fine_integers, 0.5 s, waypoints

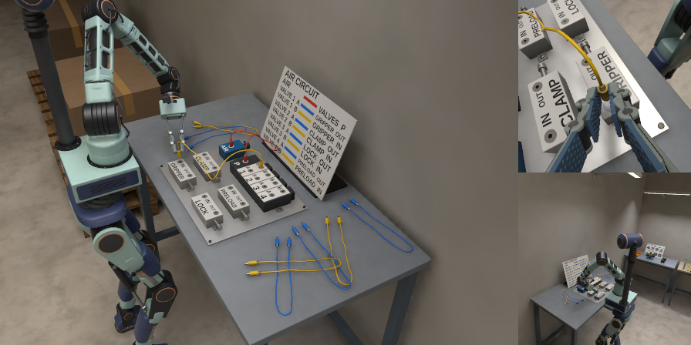R 285 44 96, -20 -71 -67, -97 26 0, 13. Base. Camera -188 -1448 1161, 38 70 -61, 88 -48 1
28495,4440,9612,14593,-19041,6417,1267,0,0,0

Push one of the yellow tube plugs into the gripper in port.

28616,4668,8292,14610,-19062,6406,0,5,17,-1
